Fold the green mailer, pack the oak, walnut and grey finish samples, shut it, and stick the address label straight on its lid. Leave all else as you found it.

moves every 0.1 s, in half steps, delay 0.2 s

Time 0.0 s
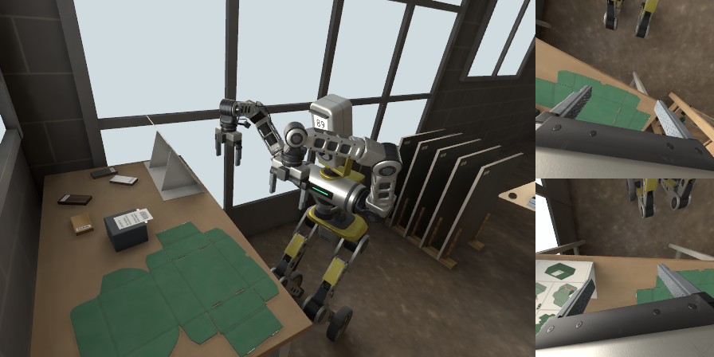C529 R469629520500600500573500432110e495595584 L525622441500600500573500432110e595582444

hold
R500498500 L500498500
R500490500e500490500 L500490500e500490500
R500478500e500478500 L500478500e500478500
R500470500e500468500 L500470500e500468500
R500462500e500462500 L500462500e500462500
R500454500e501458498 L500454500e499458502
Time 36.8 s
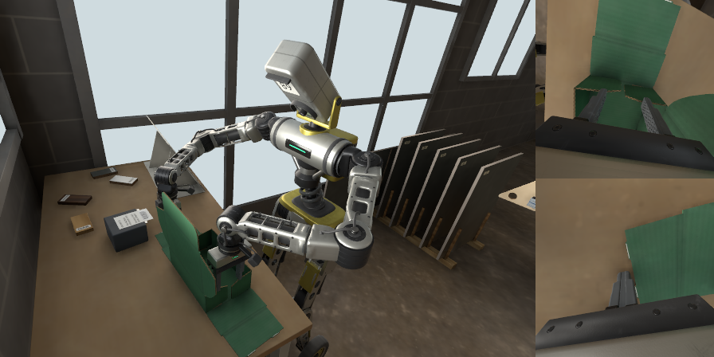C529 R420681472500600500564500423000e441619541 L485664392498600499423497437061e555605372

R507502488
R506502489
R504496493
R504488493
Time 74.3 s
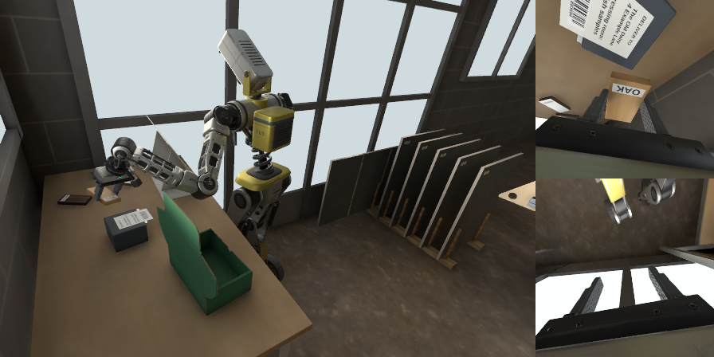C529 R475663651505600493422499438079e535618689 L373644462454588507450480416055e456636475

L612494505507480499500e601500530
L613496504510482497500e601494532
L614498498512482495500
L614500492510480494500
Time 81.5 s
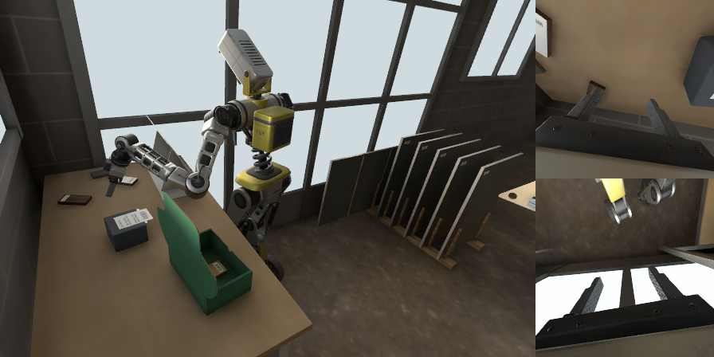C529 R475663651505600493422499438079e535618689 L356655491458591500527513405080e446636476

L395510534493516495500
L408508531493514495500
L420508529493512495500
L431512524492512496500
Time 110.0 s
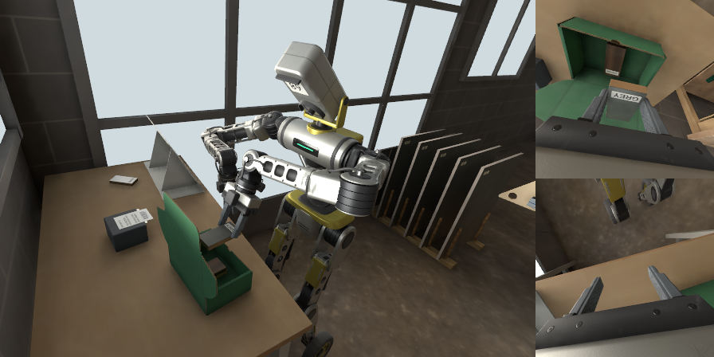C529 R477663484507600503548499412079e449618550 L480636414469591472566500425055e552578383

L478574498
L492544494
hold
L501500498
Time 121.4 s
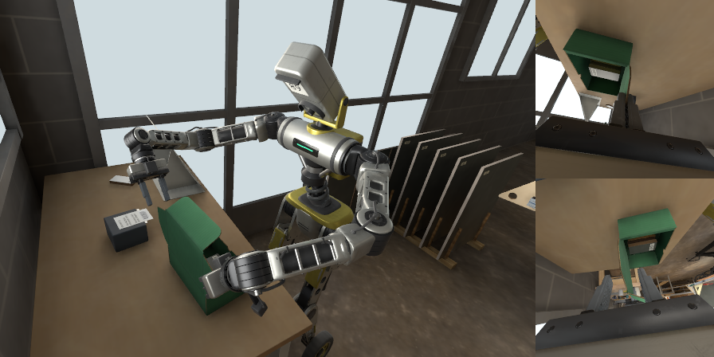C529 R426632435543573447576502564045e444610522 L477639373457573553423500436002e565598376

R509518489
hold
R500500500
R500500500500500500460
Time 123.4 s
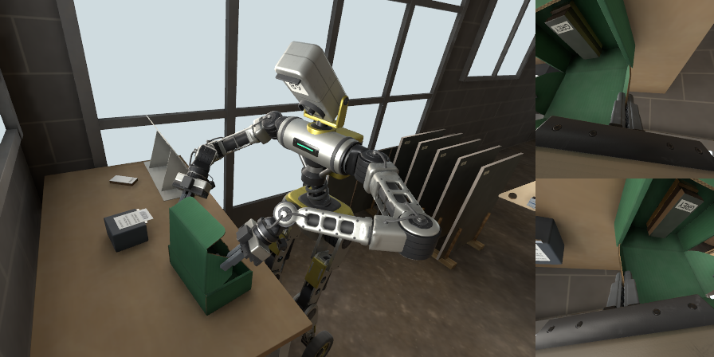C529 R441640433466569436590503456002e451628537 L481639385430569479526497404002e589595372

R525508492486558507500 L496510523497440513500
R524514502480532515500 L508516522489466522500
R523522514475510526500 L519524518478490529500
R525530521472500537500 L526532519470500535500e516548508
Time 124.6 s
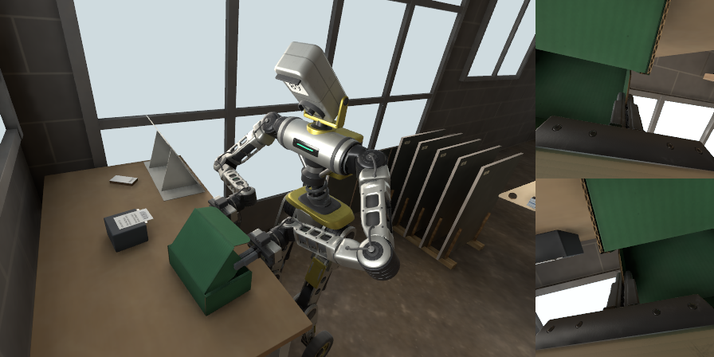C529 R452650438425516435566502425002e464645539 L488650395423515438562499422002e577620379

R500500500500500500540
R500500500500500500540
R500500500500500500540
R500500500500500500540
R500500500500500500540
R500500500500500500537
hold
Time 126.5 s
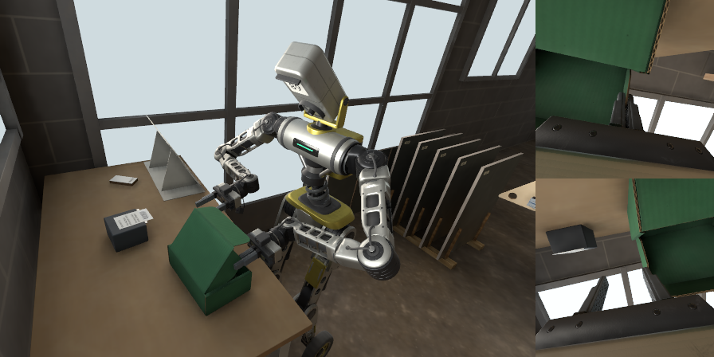C529 R452646455426518435567504426060e463639554 L488650395423516438562499422002e577620379

R436444462543476492500
R459446455544470488500
R483448452544466485500
R510448448545458483500
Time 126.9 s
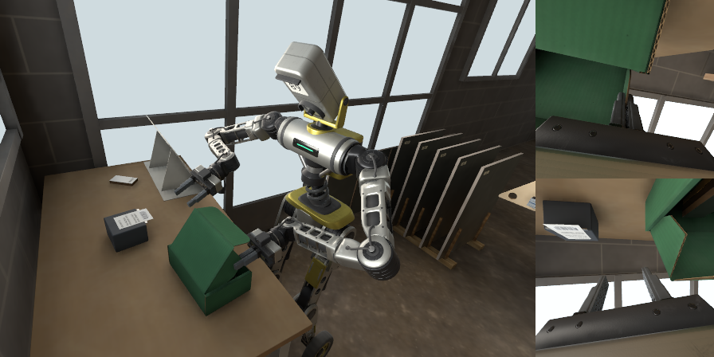C529 R437634450437540433577521440060e452621556 L488650395423516438562498422002e577620379

R537450440547450482500
R567458436547444482500
R588466433545442483500
R601478433545440483500
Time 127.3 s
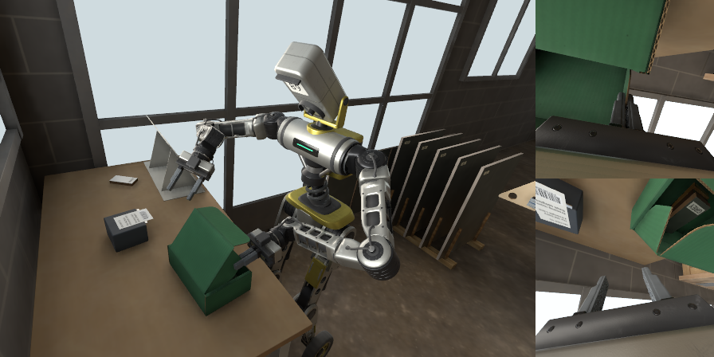C529 R441622438465568435594526477060e444608543 L488650395423516438562498422002e577620379

R605490434543440483500
R598504442541440485500
R586518450543442489500
R564534465542448491500
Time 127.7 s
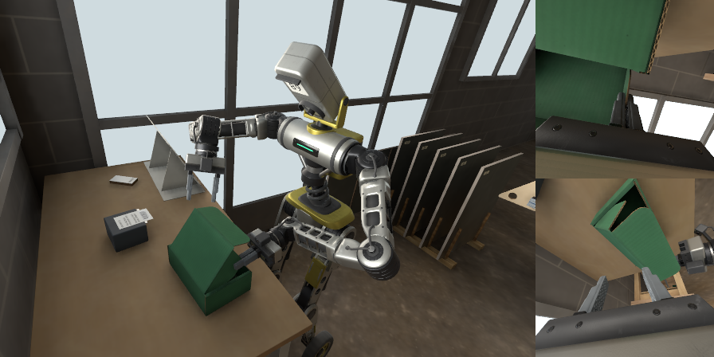C529 R463618424500589454595514527060e443599516 L488650395423516438562498422002e577620379

R538552482536456491500
R517566496524470494500
R506570499510488498500
R499550502e499518504
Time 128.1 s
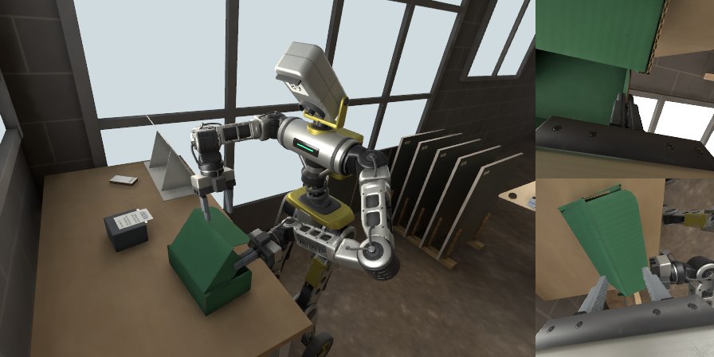C529 R475627418518597486579495561060e451596494 L488650395423516438562498422002e577620379

R499522502500500500500
hold
hold
L498500499501500498510
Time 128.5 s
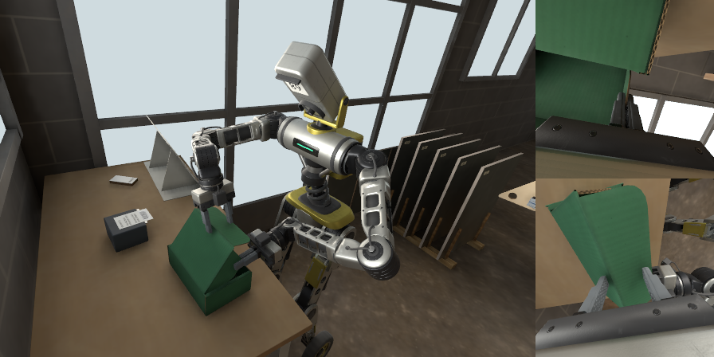C529 R475635418518598488577493563060e452599493 L488650395423515438562498422002e577620379

hold
hold
L514498512
L535494527
L549492528
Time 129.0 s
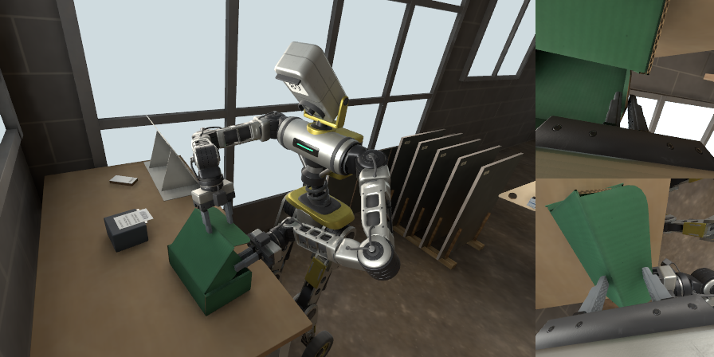C529 R475635418518598488577493563060e452600493 L488650395423516438562498422012e577620379

L553490518e525500498
L552490494e540484489
L548490464e563470484
L530478442509502495500e576444480
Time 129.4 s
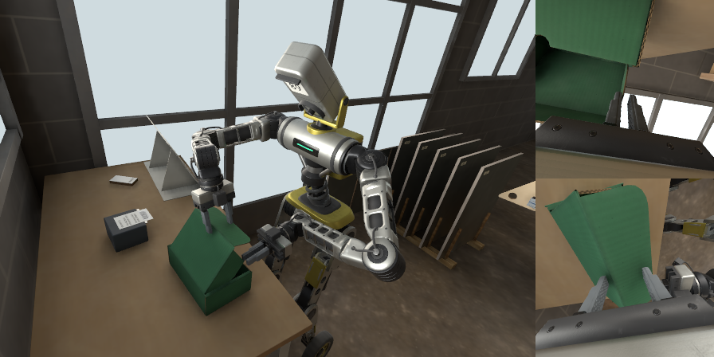C529 R475635418518598488577493563060e452600493 L497649400423516438562498422012e582621379

L505460431524506484500e579416480
L473452436535508480500e555410484
L444454448539510478500
L427460460542510475500
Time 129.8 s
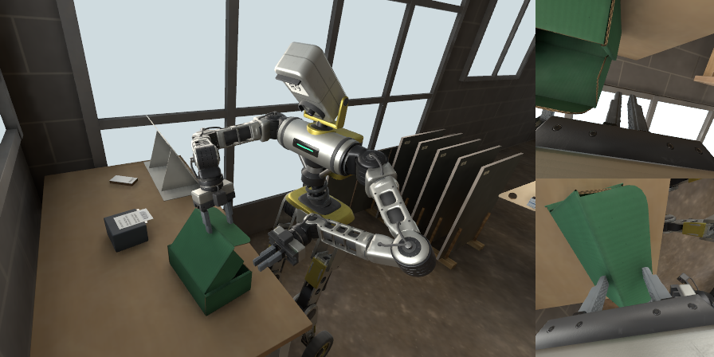C529 R475635418518598488577493563060e452600493 L503644389423525442561502421012e597609375

L421472473545514475500
L418480483546516476500
L416492495546518476500
L415506508546520476500
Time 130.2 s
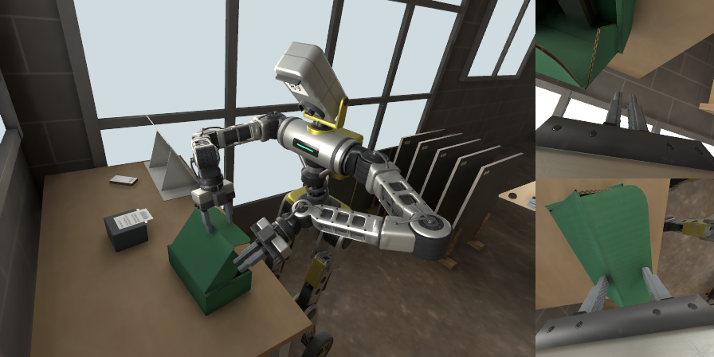C529 R475635418518598488577493563060e452600493 L489635380425553460555517418012e595594373

L418516514546522476500e414510506
L421528517542524478500e405536514
L425544518538528477500e399542525
L432550516532526480500
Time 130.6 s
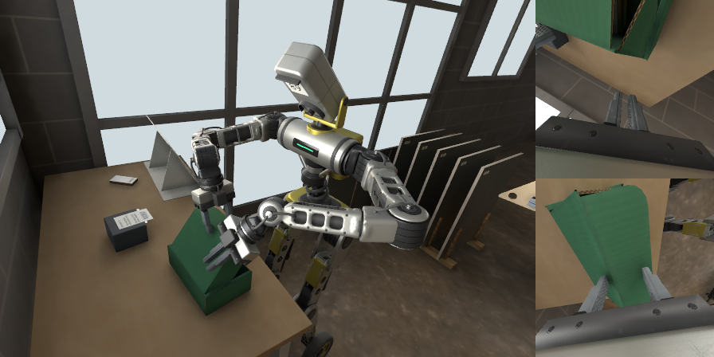C529 R475635418518598488577493563060e452600493 L470635380433574493548536420012e579590373

L446556515526522485500
L458560509522520487500
L470568511519518487500
L492590519516514487500
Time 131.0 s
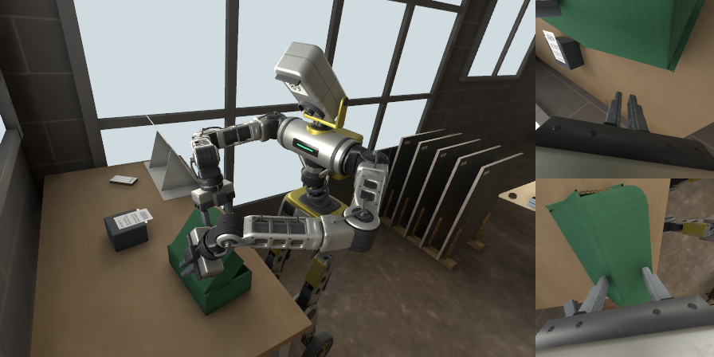C529 R475635418518598488577493563060e452600493 L456645383446581524539549422012e557599379

L515598523513510490500
L529574524
L530542523
L519516511
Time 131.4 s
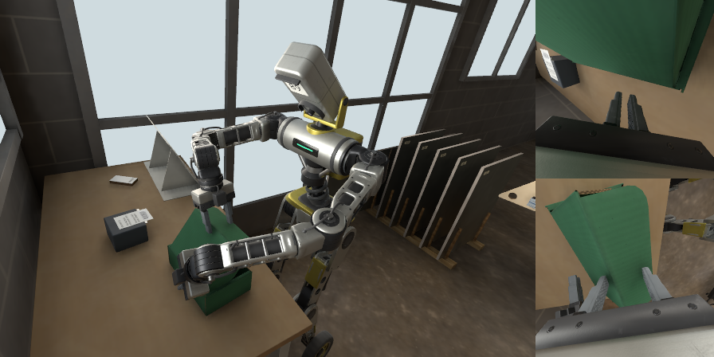C529 R475635418518598488577493563060e452600493 L453663388457581541535556425012e544609389

L506506502
hold
hold
R505510504485500521500
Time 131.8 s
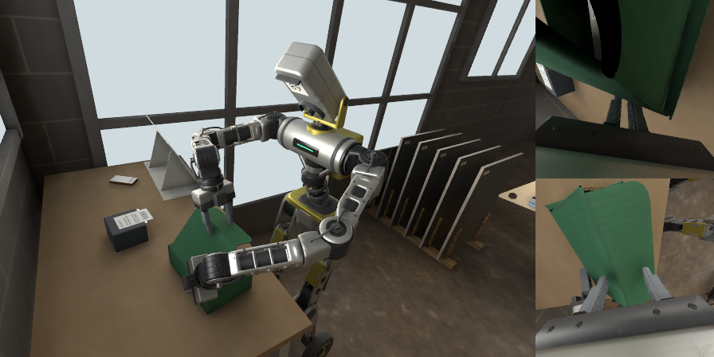C529 R475635418519598488577493563060e452600493 L457668391458581541535557425012e549612386

R509520508469500540500
R509526508472500534500 L499500502
R502530501485500518500
R494536495
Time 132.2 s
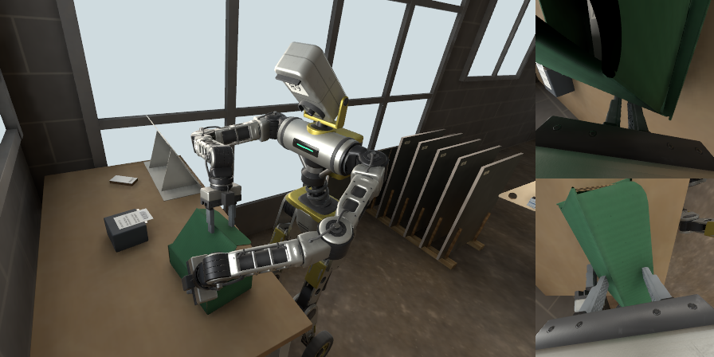C529 R477638419501597475576516563060e450601497 L457669391458581541535557425012e549612386

R489536491503500497500
R486532491508500491500
R486530491510500488500
R489528491510500488500
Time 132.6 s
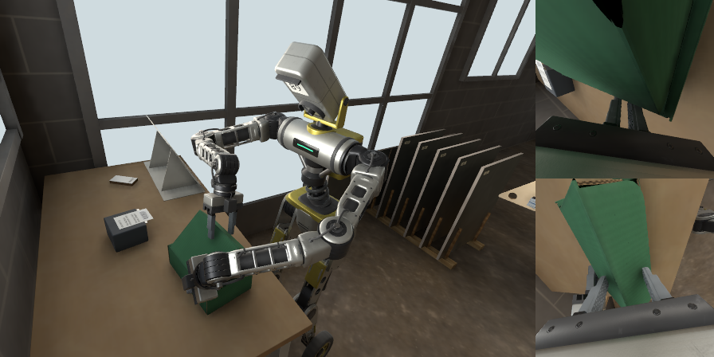C529 R476644418498596472576520562060e449604500 L457669391457581541535556425012e550612386

R491528492508500491500
R494528495
R498526499499500502500
R500524503495500506500
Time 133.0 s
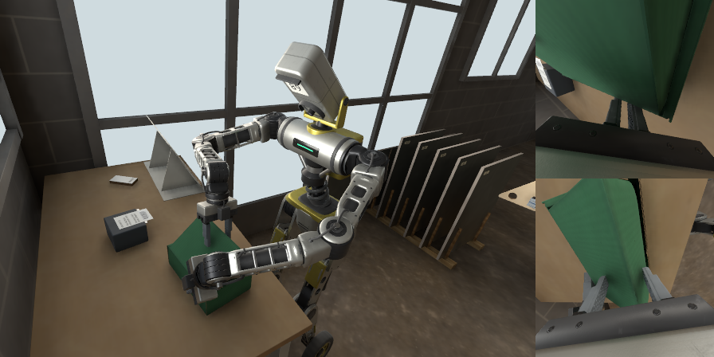C529 R474649417505597477577511563060e450606498 L457668391457581541535556425012e550612386

R503522505494500508500
R506522508491500511500
R509520508491500514500
R506514505
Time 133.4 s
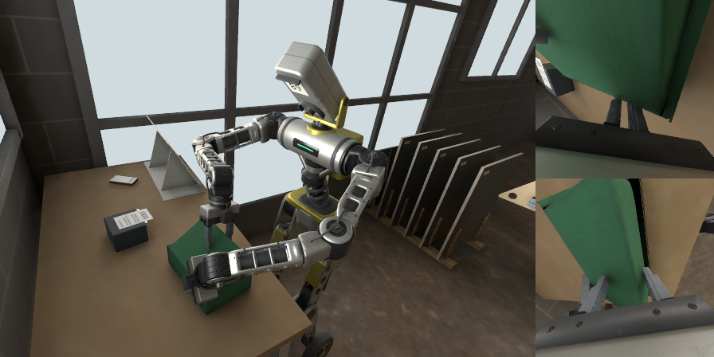C529 R475653418499596472576519562061e450609500 L457668391457581541535556425012e550612386

R503506503499500502500
hold
hold
R511508509514500483505
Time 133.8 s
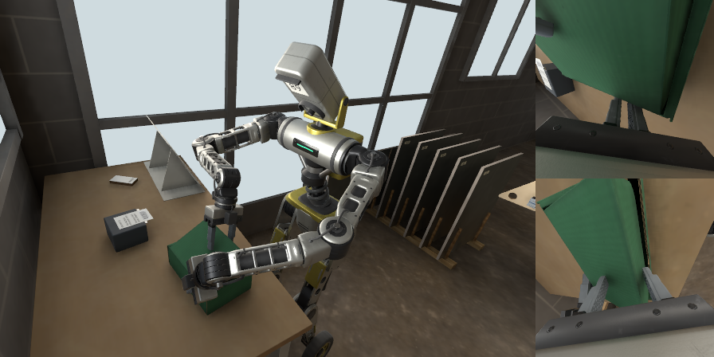C529 R475655418494594468575526561061e450610501 L457669391457581541535556425012e550612386

R518512515527500468500
R517516514531500463500
R512518510530500465500
R508520506524500468500
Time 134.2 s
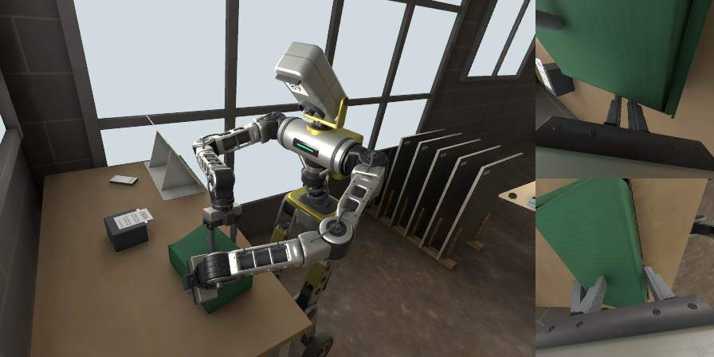C529 R478656420507598479577508563066e450610500 L457669391457581541535556425012e550612386

R503520503519500474500
R502518501513500485500 L495494496
R502516501508500491500 L489486491
R502512501 L486470491e482476503
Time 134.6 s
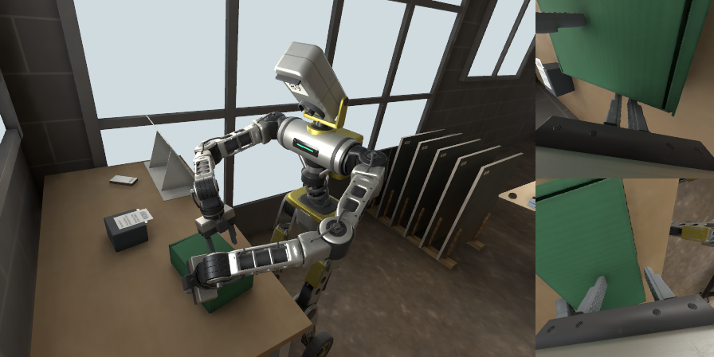C529 R479660421527596495576482562066e453613496 L457668391457581541535556425012e550612386

R502504501501500498500 L489456491
R503492503500500503500 L494446495
R503478503497500503500e492484504 L497448497
R500480500 L500466500
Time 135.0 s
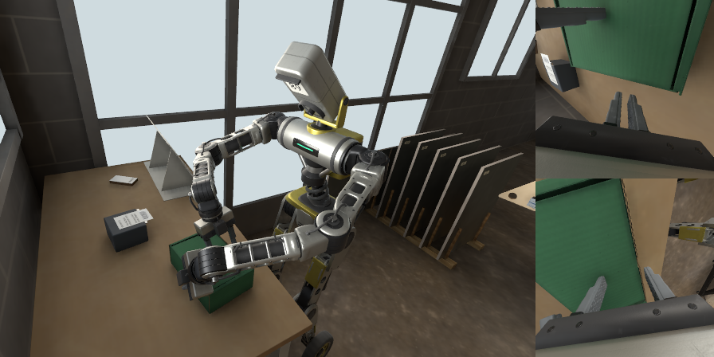C529 R479660421528596496576481562066e454613495 L455661389457581541535556425012e547608387

R500490500
R501498498500500500500
hold
R500500500
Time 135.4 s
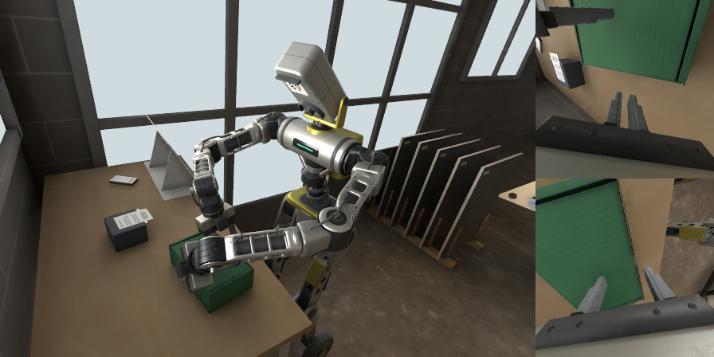C529 R479657421527596495576482562066e453611495 L455655389457581541535556425012e547605386

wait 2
L497502500
hold
L500500500
hold
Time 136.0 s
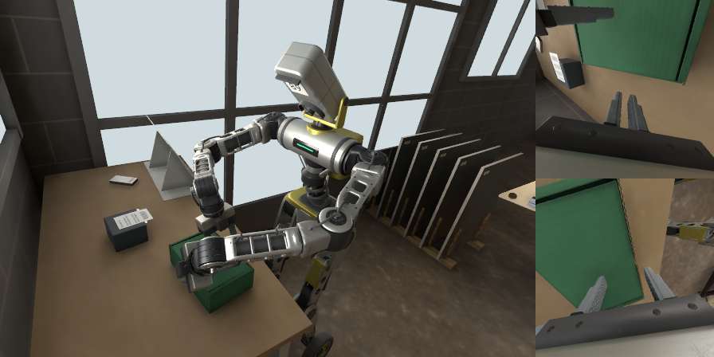C529 R479657421526596494576483562066e453611495 L455655389457581541535556425012e547605386

hold
R495466503498500506464 L512478505495496491488
R485438511492502516500 L528460513488492480500
R456452537482504531500 L552472528480486465500
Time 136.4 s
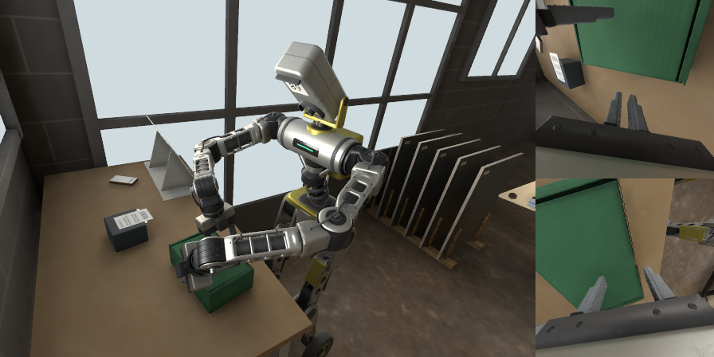C529 R479657421526596494576483562066e453611495 L455655389457581541535556425012e547605386

R426486563473506545500 L571500536472480456500
R409506575470506551500 L573510535471478457500e506452492
R409516575472504549500 L564508530477482465500e503462497
R408520572470504551500 L538504516487490481500e497478500
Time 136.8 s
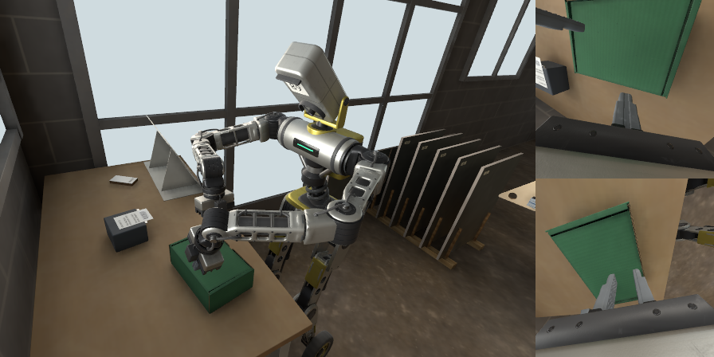C529 R469649429504598481579508561030e446606507 L465651394475593525554535423000e551596382

R407520574469506552500 L513502506
R407514574469506552500
R409512575469506555500 L500500500501500498500
R410512576469506555500
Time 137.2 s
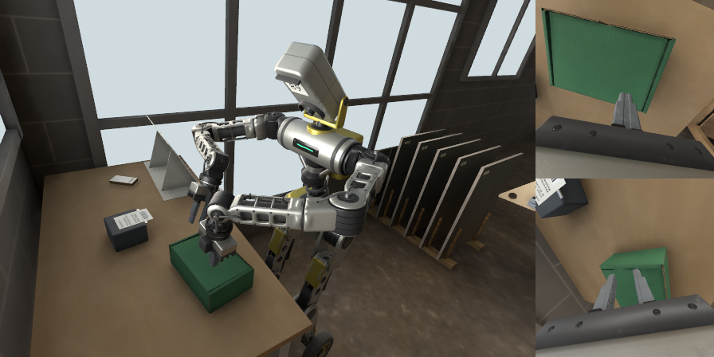C529 R449653445467585460570551550030e443607535 L474652398488599512564517425000e551590382

R413510579469504552500
R415510580469504550500
R417514574470504548500e534496565
R424518551477504540500
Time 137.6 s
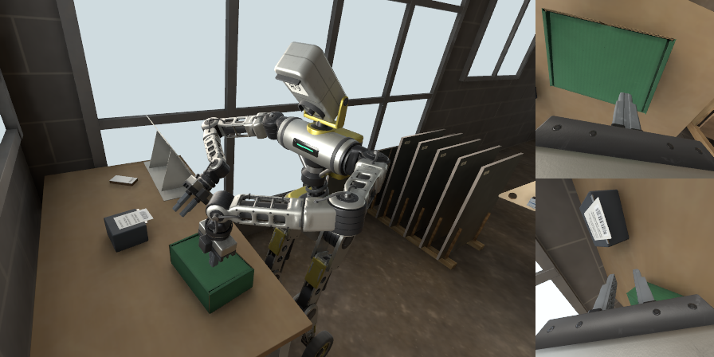C529 R430655461437555445545583532030e449610560 L474652398489599513565517426000e551590382

R435516524483502530500
R461508506490500518500
R486502501
hold
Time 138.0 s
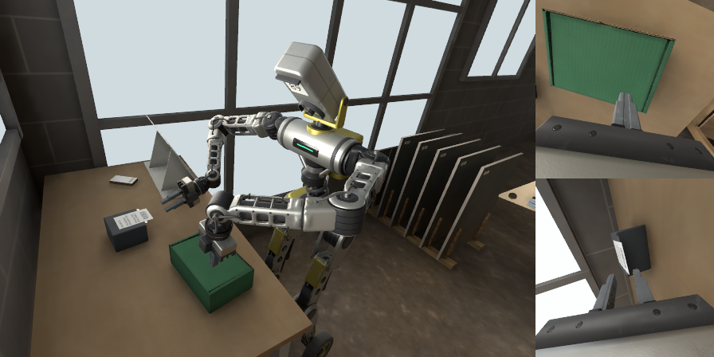C529 R413659472424524439519597515030e454611569 L474652398489599513565517426000e551590382

hold
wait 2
R501498498
hold
hold
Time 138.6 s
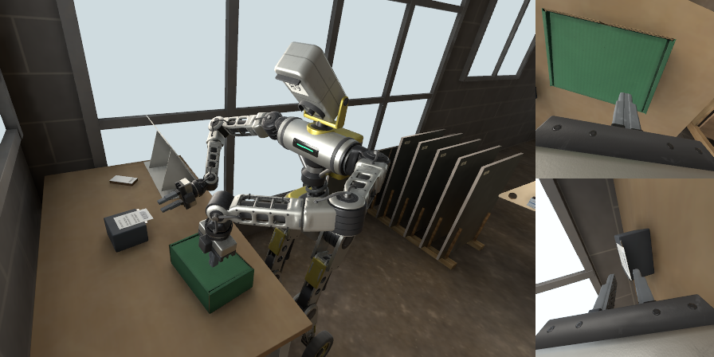C529 R411660473424521439516598513030e454612569 L474652398489599513565517426000e551590382

hold
R479508482
R459518465
R452520460
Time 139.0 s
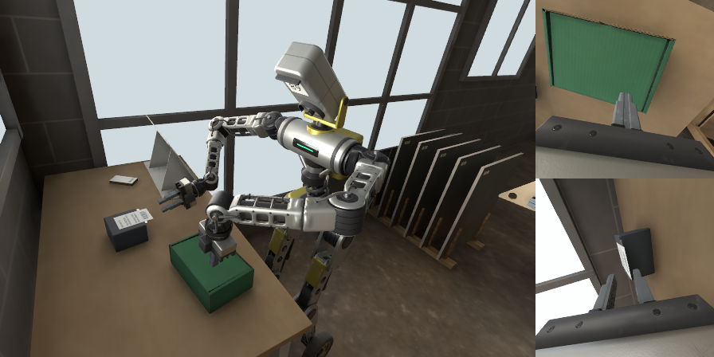C529 R411660472424521439516598513030e454612568 L474652398489599513565517426000e551590382

R457514467
R474506481
hold
hold
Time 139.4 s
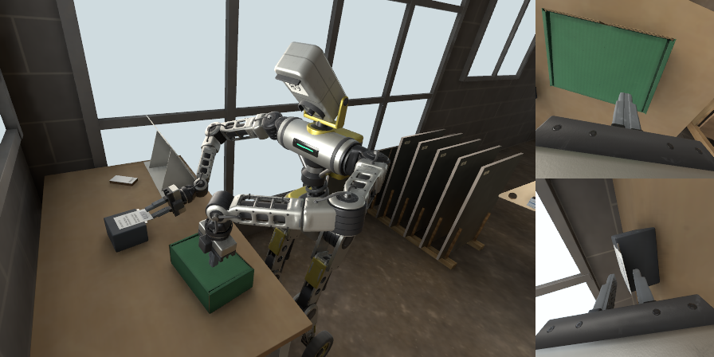C529 R402663464424521439516598513030e452616561 L474652398489599513565517426000e551590382

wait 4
R500502503
hold
R500500500
hold
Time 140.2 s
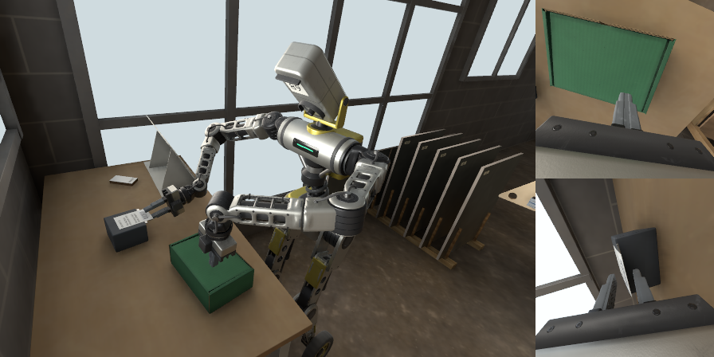C529 R401663464424521439516598513030e452616560 L474652398489599513565517426000e551590382

R501500498500500500470
R500500500
hold
hold
R500502500
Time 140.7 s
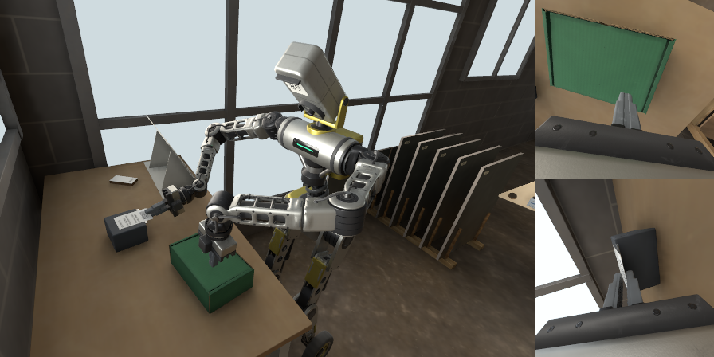C529 R402663464424521439516598513001e452616560 L474652398489599513565517426000e551590382

R500468500
R504428498500500500500
R524408486498498506500
R550414471497494510500e495476503
